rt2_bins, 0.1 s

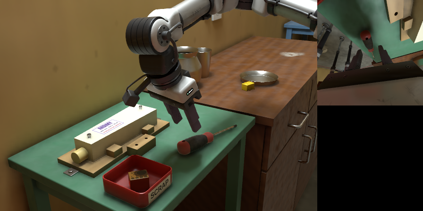R 590 187 855, -11 -41 -91, 97 -25 0, 47. Base. Camera 243 770 1179, 54 -75 -39, -82 -57 -3

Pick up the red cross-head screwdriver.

0 126 127 119 128 130 129 145 128 128 128
